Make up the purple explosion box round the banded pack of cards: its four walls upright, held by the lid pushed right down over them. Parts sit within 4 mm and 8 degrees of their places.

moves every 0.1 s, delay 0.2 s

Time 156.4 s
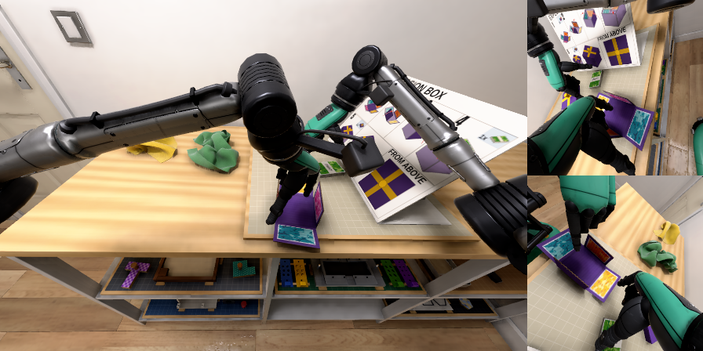C541 R543568353531595500405531498072t515488623i515606624m506544574r490540567l479539560e590548293 L520567306490599489434485426072t515512623i516395624m506456574r490460566l479461560e425533282

R498501511501495499500 L506500495500497500500
R499500503501498499500
hold
hold
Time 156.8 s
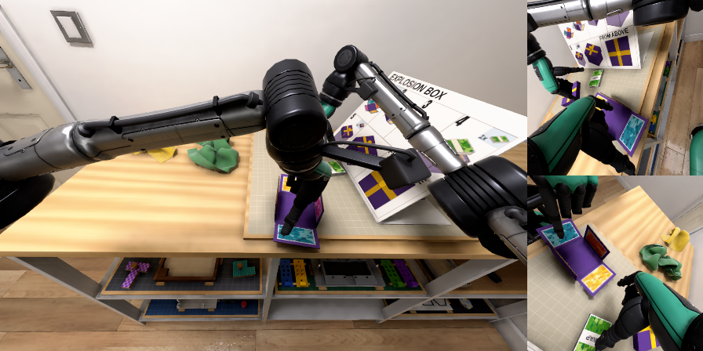C541 R542569359532595503406533489072t515488623i515606624m506544574r490540567l479539560e584546296 L523567304490599488439484423072t515512623i516395624m506456574r490460566l479461560e428533283

hold
hold
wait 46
R501512500 L500520500
R501524500 L499539501
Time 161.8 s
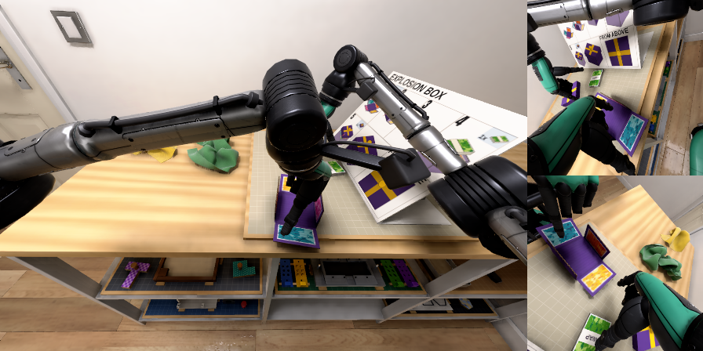C541 R542569359533594504406533489072t515488623i515606624m506544574r490540567l479539560e584546296 L523567304490599488438484423072t515512623i516395624m506456574r490460566l479461560e428533283

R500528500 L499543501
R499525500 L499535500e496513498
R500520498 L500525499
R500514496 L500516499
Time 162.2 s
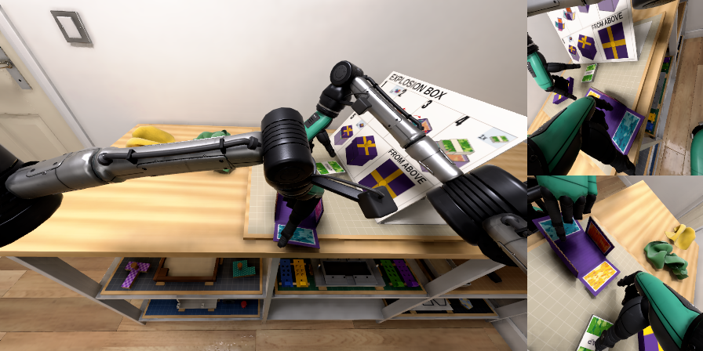C541 R542579359533594503406533489072t515488623i515606624m506544574r490540567l479539560e585551294 L523582304490599487438484423072t515512623i516395624m506456574r490460566l479461560e427540282

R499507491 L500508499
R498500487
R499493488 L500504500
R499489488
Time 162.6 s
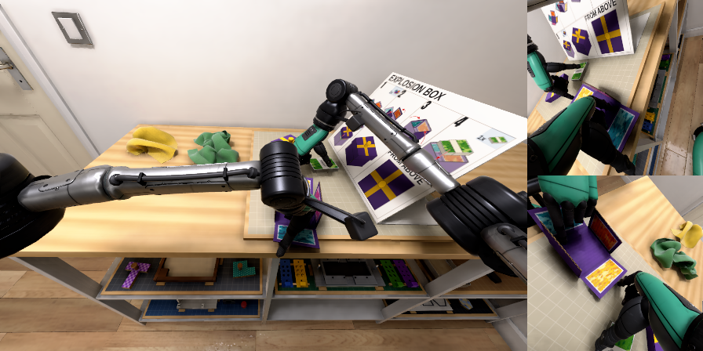C540 R542584358533594504406533489072t515488623i515606624m506544574r490540567l479539560e587554293 L523588304491599489438486423072t515512623i515394624m506456574r490460566l479461560e426542283

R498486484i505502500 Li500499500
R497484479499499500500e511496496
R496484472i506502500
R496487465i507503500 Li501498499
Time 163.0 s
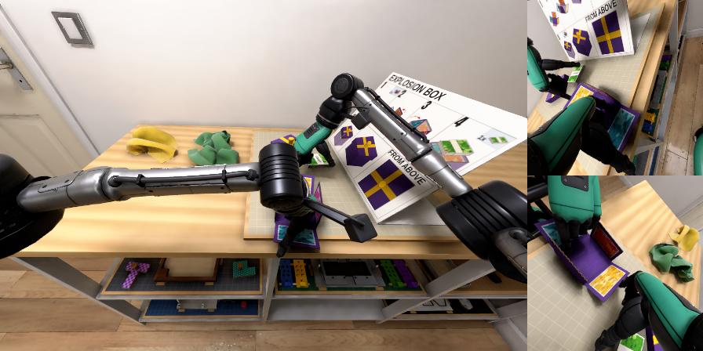C540 R541578351532595504406532491071t515488623i511604624m506544574r490540567l479539560e592553291 L523588304492599489438486423072t515512623i515396624m506456574r490460566l479461560e426542282

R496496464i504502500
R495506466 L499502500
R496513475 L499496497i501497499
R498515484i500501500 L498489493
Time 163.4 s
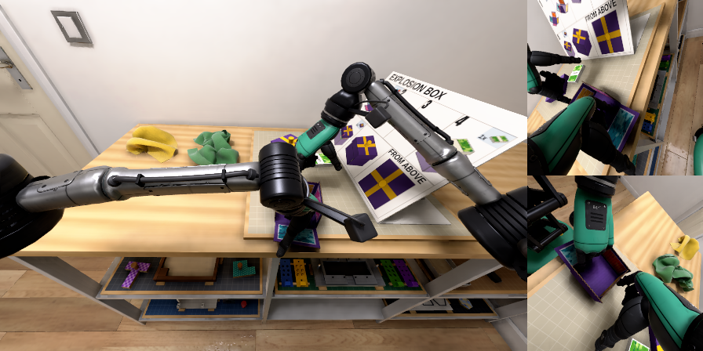C540 R539575337533594504406533489072t515488623i518606624m506544574r490540567l479539560e599555286 L523587304492599489438486423071t515512623i515396624m506456574r490460566l479461560e426542282

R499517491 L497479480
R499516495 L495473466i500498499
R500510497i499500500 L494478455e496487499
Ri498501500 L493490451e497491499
